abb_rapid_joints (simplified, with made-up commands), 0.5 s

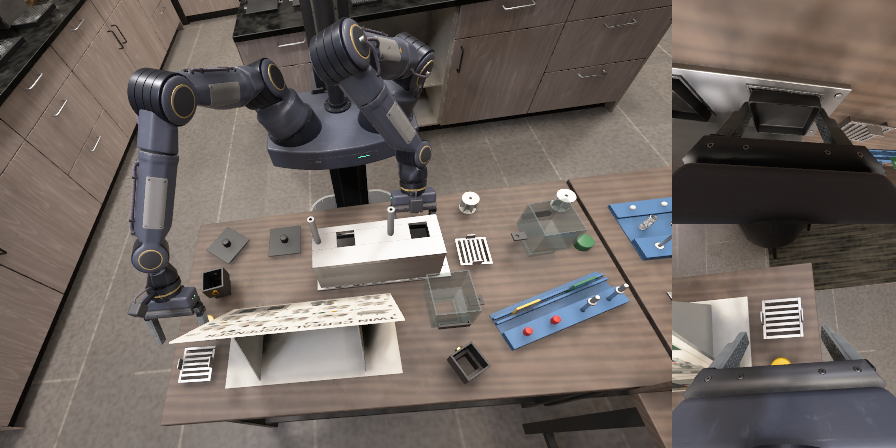R joints 9 54 -27 73 45 21 119, 658 -418 92, 55 -1 -84, -1 -100 0, 104. L joints -45 72 -51 134 152 42 -127, 412 166 34, 50 -5 -87, 1 100 -5, 89. Torso joints 572. Base. Camera 896 22 832, -56 -7 -83, 6 99 -13
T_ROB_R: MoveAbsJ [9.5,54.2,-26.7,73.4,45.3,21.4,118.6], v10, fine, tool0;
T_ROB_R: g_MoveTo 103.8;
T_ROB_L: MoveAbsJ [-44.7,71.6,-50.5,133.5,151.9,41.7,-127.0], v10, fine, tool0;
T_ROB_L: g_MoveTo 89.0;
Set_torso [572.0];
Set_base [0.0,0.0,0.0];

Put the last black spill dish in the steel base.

T_ROB_R: MoveAbsJ [9.4,54.2,-26.8,73.3,45.2,21.5,118.7], v10, fine, tool0;
T_ROB_L: MoveAbsJ [-47.3,73.1,-51.2,131.0,148.5,35.4,-121.8], v30, fine, tool0;
T_ROB_L: g_MoveTo 79.0;
Set_base [0.1,0.1,0.0];
